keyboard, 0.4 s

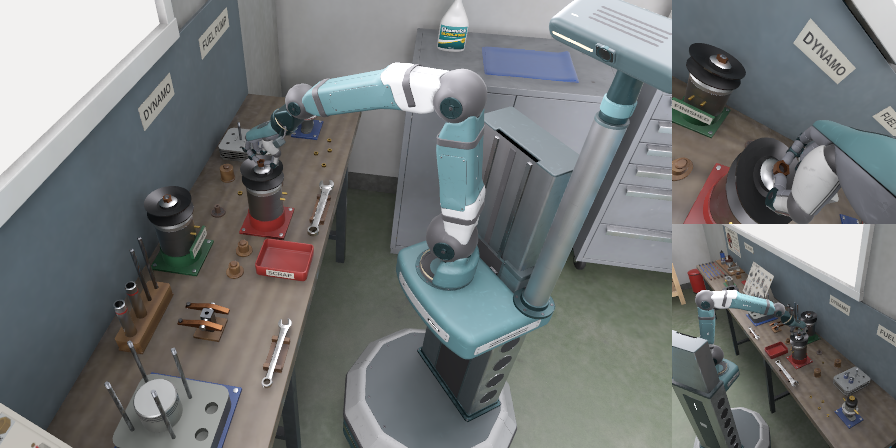R -177 794 1063, -2 100 -1, -87 -1 50, 7, tips 18 30 106, 18 61 108, 6 45 66. Base. Camera 986, 1 68 73, 100 -1 0

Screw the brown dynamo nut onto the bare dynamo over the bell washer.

> f1 w1 i6 q9 l3 x2
